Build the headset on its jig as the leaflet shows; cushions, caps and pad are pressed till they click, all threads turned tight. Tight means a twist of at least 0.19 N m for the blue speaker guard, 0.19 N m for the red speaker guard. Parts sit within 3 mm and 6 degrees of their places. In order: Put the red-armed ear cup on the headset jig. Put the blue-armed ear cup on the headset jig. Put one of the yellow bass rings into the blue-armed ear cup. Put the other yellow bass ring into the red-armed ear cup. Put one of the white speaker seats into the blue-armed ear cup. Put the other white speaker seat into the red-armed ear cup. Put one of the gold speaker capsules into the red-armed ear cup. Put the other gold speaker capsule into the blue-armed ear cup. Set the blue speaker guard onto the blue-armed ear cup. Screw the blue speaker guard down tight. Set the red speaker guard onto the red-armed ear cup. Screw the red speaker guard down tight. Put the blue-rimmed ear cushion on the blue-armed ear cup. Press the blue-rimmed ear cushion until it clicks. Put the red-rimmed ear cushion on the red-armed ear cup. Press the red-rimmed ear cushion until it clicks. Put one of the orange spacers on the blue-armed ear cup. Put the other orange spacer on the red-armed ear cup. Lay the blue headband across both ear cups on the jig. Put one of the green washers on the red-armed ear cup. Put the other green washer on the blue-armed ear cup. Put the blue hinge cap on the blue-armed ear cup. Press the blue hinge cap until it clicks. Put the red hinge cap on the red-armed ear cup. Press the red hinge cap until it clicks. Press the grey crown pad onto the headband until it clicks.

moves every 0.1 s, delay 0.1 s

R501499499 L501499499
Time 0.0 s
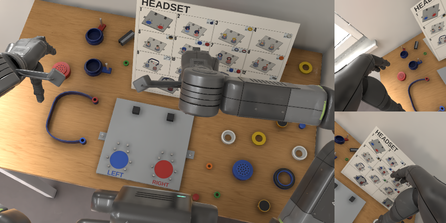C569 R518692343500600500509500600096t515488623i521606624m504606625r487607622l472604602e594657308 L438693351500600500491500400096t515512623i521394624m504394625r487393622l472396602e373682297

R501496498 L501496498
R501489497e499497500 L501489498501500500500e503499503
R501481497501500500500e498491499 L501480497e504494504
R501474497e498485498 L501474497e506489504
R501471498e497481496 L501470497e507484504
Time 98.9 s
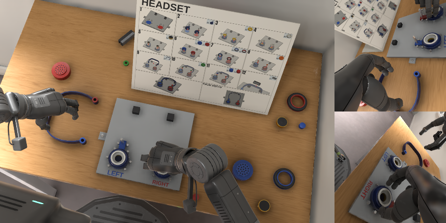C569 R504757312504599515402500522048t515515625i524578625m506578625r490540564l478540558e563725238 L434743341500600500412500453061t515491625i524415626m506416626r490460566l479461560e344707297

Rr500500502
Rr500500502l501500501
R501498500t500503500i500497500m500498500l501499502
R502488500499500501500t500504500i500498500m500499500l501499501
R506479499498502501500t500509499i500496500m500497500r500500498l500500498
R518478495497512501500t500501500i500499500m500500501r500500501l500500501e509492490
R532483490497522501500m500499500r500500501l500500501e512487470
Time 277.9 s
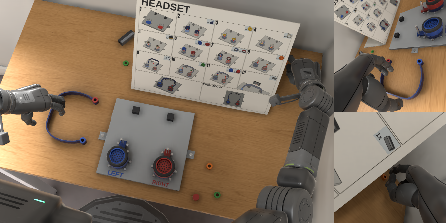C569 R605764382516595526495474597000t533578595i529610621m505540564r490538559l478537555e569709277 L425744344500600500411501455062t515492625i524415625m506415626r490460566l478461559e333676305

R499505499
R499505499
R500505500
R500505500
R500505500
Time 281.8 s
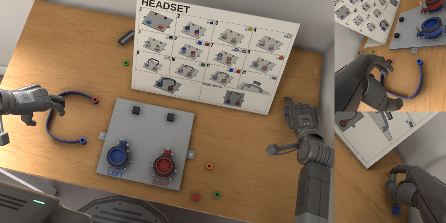C569 R601768350516595527495474596000t533578595i529610622m505540564r490538559l478537555e572718242 L425744344500600500411501455062t515492625i524415625m506415626r490460566l478461559e333676305

Re479520507
hold
hold
hold
Ri501497500
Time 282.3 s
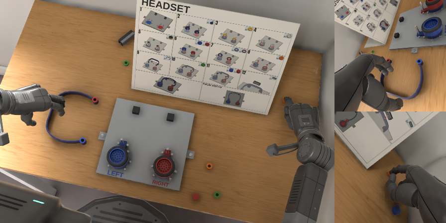C569 R601768350516595527495474596000t533578595i528610622m505540564r490538559l478537555e567722243 L424744344501600500411501455062t515492625i524415625m506415626r490460566l478461559e333676305

hold
R500495501496500502500
R499485503491500505500i500496501e507493513
R498476509488503507500i500498501
R497473518487509508500i500502500
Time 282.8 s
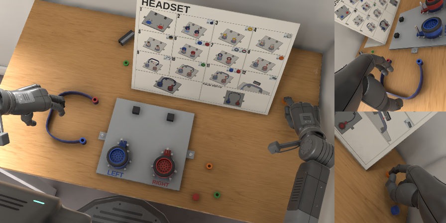C569 R601765350512597519496481598000t533578595i529606622m505540564r490538559l478537555e569720247 L425744344500600500411501455062t515492625i524415625m506415626r490460566l478461559e333676305

R495478524487513508500
R495486527488513509500i500503500
R495492525491511507500
R496494522496509503500
R497498516499507500500
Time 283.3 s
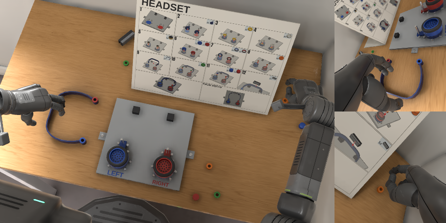C569 R598757362500600499518501598000t533578595i529610622m505540564r490538559l478537555e568716267 L425744344500600500411501455062t515492625i524415625m506415626r490460566l478461559e333676305

R499500511
R500500507
hold
hold
hold
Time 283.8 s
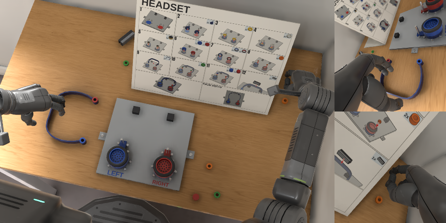C569 R598758366500600499522501598000t533578595i529610622m505540564r490538559l478537555e567715270 L425744344500600500411501455062t515492625i524415625m506415626r490460566l478461559e333676305

Ri499500500
Rt499492509i497499500m500500501
Rt496469525i492498501m500501503r500500501
Rt490434531i489497502m501501506r500501503l501501501
Rt487428521i490496502m501502508r501500503
Rt485438504m500502507r500502505l501501504
Rt490465496i497498501
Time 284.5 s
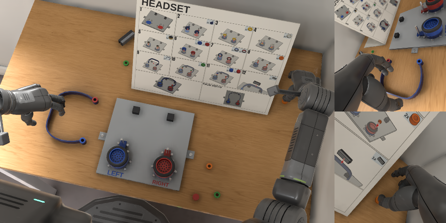C569 R598758366500600499522501598055t520504627i516606624m506542572r490538563l479538556e567715270 L425744344500600500411501455062t515492625i524415625m506415626r490460566l478461559e333676305

Rm500501502
Rr500501502
Rl500501501
R500500499t500507501i500497501
R500501499t500512501i500492501
R499503498t500513501i500488501
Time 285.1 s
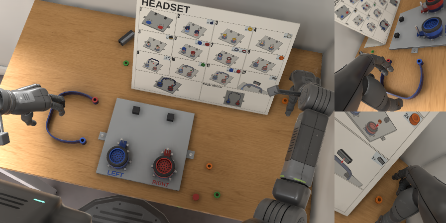C569 R598758366500600499521501598066t515492624i515602625m506543574r490540566l478539559e567715270 L425744344500600500411501455062t515492625i524415625m506415626r490460566l478461559e333676305

R499504497501501500500t500511498i500490500
R499505497t500511492
R499505498t501513483i500494490
R499505499t501510485i500490484
R500505499t501509489i501490483
